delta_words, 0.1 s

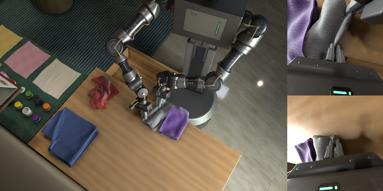R -37 1644 682, 9 87 -48, -80 35 49, 7. L 54 1648 771, -17 83 -53, -83 18 53, 8. Base. Camera 2482, -2 89 46, 100 3 0

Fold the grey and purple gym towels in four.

R right 0 tipaway 0 close 4 L down 1 tipaway 0 close 4 B500500500
